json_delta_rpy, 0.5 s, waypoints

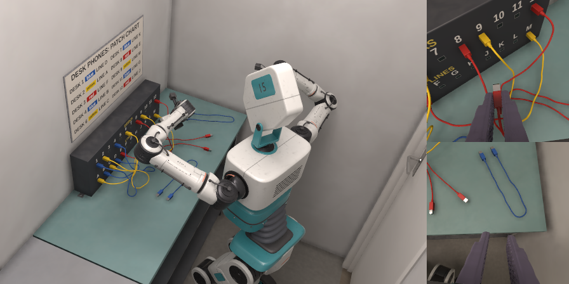R 396 -346 214, 40 8 -91, 20 -98 0, 28. L 559 70 159, 57 -6 -82, -10 -100 0, 13. Camera -560 1135 1472, 46 -59 -66, -72 -68 12

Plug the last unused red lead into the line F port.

{"right": {"position": {"x": 0.1, "y": 0.1, "z": 0.0}}, "left": {"position": {"x": 32.5, "y": 68.4, "z": -30.7}, "rotation": {"roll": 0.3, "pitch": 0.2, "yaw": 26.9}, "grip": 0.00}}
